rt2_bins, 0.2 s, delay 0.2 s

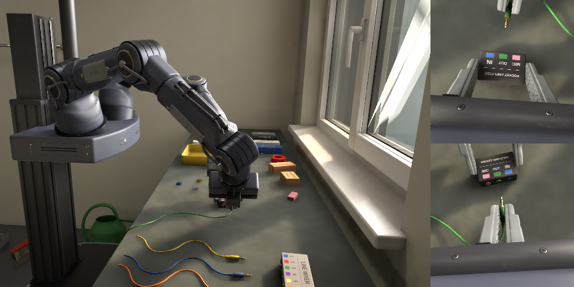R 551 -383 41, -3 64 -77, 100 5 0, 7. L 541 -295 22, 11 -70 -71, -99 -16 0, 59. Camera 556 -1163 391, -6 97 -24, 100 7 2

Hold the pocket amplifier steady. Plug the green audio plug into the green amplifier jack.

0 126 137 122 128 128 128 255 128 128 128 128 128 128 140
